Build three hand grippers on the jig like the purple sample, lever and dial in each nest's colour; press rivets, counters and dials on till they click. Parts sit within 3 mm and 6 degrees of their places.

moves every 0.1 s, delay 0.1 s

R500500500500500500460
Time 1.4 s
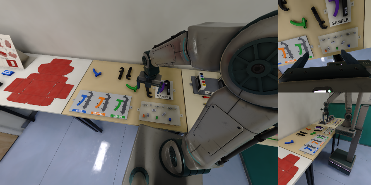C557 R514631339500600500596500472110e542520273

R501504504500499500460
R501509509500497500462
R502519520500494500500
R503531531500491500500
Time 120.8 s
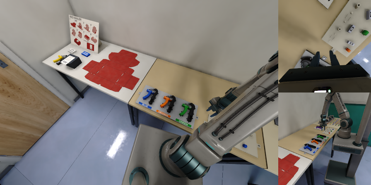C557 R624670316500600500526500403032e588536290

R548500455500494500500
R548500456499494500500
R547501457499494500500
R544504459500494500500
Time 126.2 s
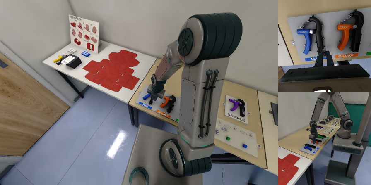C557 R527671346501600500588500453011e536534306

hold
R500500500
hold
R500501500
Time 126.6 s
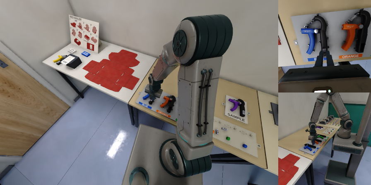C557 R524672348500600501589500454011e535536308

R501505500
R501510500
R500512500
R500510500
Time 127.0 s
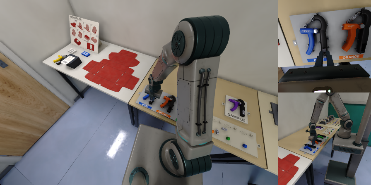C557 R524674348500600501589500454011e534537310

R500508500
R501507500
hold
hold
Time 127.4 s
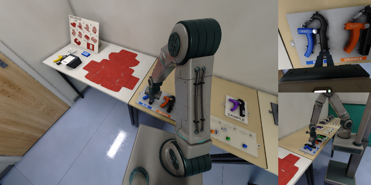C557 R524678348500600501589500454011e534539312

R500501500
hold
R500502500
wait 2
R500506500
R500509500
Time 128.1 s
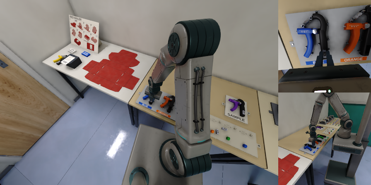C557 R524678348500600501589500454011e534539313

R500512500
R500515500499500500500
hold
hold
